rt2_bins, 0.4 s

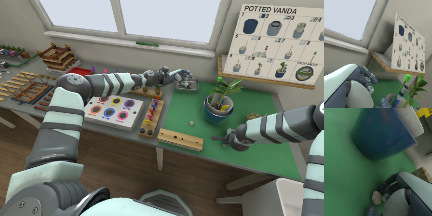R 499 -231 800, 0 -1 -100, 96 -27 0, 22, tips 13 15 90, 13 64 91, 5 37 62, -8 34 55. L 638 7 1040, -12 -96 -25, -99 12 0, 21, tips 14 -16 90, 14 -62 92, 5 -37 63, -8 -34 56. Base. Head 15 51. Camera 129 19 1445, 60 16 -78, 25 -97 0

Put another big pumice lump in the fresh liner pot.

0 127 129 128 128 128 128 203 128 128 128 129 125 128 128 128 128 128 128 128 128 128 128 128 128 128 188 128 128 128 128 128 128 128 128 128 128 128 128 128 128 128 128 128
